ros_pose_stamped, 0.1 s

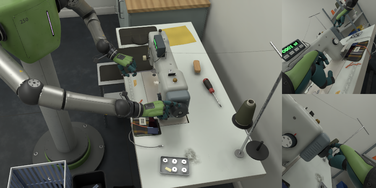R 736 124 178, 45 34 -82, 47 69 55, 0, tips 32 78 95, 28 121 116, 6 40 64, -10 37 59, -22 37 55. L 412 277 109, 50 7 -86, -85 -10 -51, 12, tips 18 -28 107, 18 -66 108, 6 -44 74, -10 -40 66, -22 -39 59. Camera 1101 -517 1127, -42 53 -74, 78 63 1
right_pose: {position: {x: 0.7360, y: 0.1241, z: 0.1783}, orientation: {x: 0.306, y: 0.905, z: 0.246, w: 0.167}}
right_gripper: {position: 0.0000}
right_thumb: {thumb_x: 0.0324, thumb_y: 0.0777, thumb_z: 0.0947}
right_index: {index_x: 0.0285, index_y: 0.1214, index_z: 0.1156}
right_middle: {middle_x: 0.0055, middle_y: 0.0403, middle_z: 0.0639}
right_ring: {ring_x: -0.0097, ring_y: 0.0374, ring_z: 0.0588}
right_little: {little_x: -0.0220, little_y: 0.0374, little_z: 0.0549}
left_pose: {position: {x: 0.4124, y: 0.2774, z: 0.1088}, orientation: {x: -0.721, y: 0.641, z: -0.171, w: 0.201}}
left_gripper: {position: 0.0123}
left_thumb: {thumb_x: 0.0176, thumb_y: -0.0276, thumb_z: 0.1065}
left_index: {index_x: 0.0176, index_y: -0.0661, index_z: 0.1083}
left_middle: {middle_x: 0.0063, middle_y: -0.0436, middle_z: 0.0742}
left_ring: {ring_x: -0.0098, ring_y: -0.0400, ring_z: 0.0659}
left_little: {little_x: -0.0216, little_y: -0.0389, little_z: 0.0594}

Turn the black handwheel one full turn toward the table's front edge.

right_pose: {position: {x: 0.7333, y: 0.1197, z: 0.1615}, orientation: {x: 0.292, y: 0.887, z: 0.290, w: 0.211}}
right_thumb: {thumb_x: 0.0323, thumb_y: 0.0778, thumb_z: 0.0946}
right_index: {index_x: 0.0294, index_y: 0.1060, index_z: 0.1226}
right_middle: {middle_x: 0.0055, middle_y: 0.0405, middle_z: 0.0634}
right_ring: {ring_x: -0.0097, ring_y: 0.0379, ring_z: 0.0588}
right_little: {little_x: -0.0219, little_y: 0.0374, little_z: 0.0548}
left_pose: {position: {x: 0.4125, y: 0.2776, z: 0.1087}, orientation: {x: -0.721, y: 0.640, z: -0.170, w: 0.202}}
left_thumb: {thumb_x: 0.0175, thumb_y: -0.0269, thumb_z: 0.1071}
left_middle: {middle_x: 0.0063, middle_y: -0.0437, middle_z: 0.0736}
left_ring: {ring_x: -0.0099, ring_y: -0.0400, ring_z: 0.0660}
left_little: {little_x: -0.0214, little_y: -0.0388, little_z: 0.0594}
